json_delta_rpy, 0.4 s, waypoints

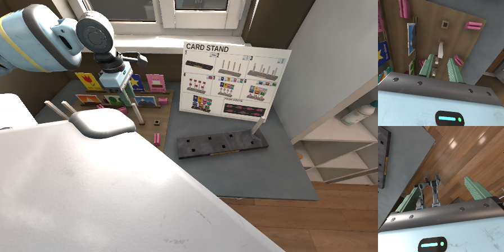R 375 -270 287, 1 1 -100, -1 -100 -1, 110. L 338 439 161, 0 0 -100, -81 -59 0, 35. Base. Head 38 54. Camera 191 45 481, 46 36 -81, 61 -79 0

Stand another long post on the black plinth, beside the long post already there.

{"right": {"position": {"x": -0.1, "y": 0.0, "z": 0.0}}, "left": {"position": {"x": 2.7, "y": -0.9, "z": -50.1}}, "base": {"forward": -0.1, "left": -0.1, "turn_left": 0.0}}
